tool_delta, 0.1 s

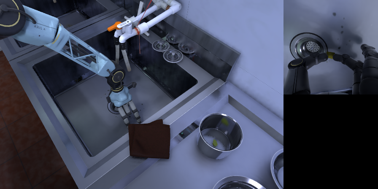R -121 917 570, 7 99 -9, 56 -12 -82, 12, tips 0 -20 158, 30 100 174, 0 16 159, -30 100 173. Camera 945, -2 80 59, 100 3 0

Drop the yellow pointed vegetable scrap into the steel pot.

R500506492500500500488t500502499i500500500m500498498r500500500
